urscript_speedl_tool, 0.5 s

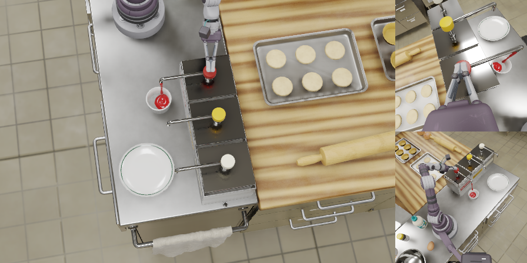R 88 1497 661, 2 67 -74, -100 0 -3, 0. Camera 1717, 3 95 30, 100 -3 0

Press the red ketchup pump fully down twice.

speedl(in_tool([-0.011, 0.000, 0.010, 0.00, 0.00, 0.00]), a=5)
rq_move(255)
